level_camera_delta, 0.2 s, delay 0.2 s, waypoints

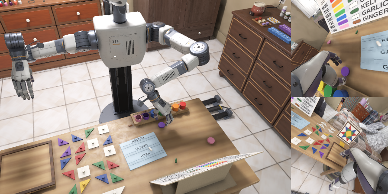R -531 747 798, 0 100 0, 27 0 -96, 96, tips 15 -12 123, 21 106 124, 4 106 125, -13 107 122, -28 104 102. L 102 977 793, 0 100 0, -87 0 49, 47, tips 15 -16 124, 24 -78 125, 6 -78 125, -10 -40 66, -21 -39 59. Base. Camera 1025, 1 71 71, 100 -1 0

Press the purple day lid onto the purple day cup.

R500500500 L500500500500501501501t500500500i500500500m500500500r500500500l500500499 B500500500
